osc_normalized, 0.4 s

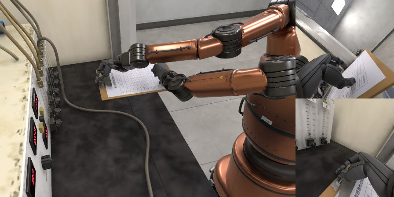R 759 -265 25, 59 0 -81, 20 -97 14, 0, tips 18 31 103, 14 49 105, 5 37 59, -8 34 53. L 529 -208 31, 6 -64 -76, -9 76 -65, 25, tips 13 -14 104, 13 -67 105, 5 -37 62, -9 -34 55. Camera 834 647 597, -23 -77 -60, -96 29 0

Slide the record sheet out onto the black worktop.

[0.000, 0.002, 0.000, 0.000, 0.000, 0.000, 1.00, 0.000, 0.000, 0.000, 0.000, 0.000, 0.000, 0.000, 0.001, -0.007, 0.000, 0.000, -0.008, -0.044, 0.005, -0.001, 0.000, 0.000, 0.000, 0.24, 0.002, 0.022, 0.004, 0.000, 0.000, 0.000, 0.000, 0.000, 0.000, 0.000, 0.000, 0.000]
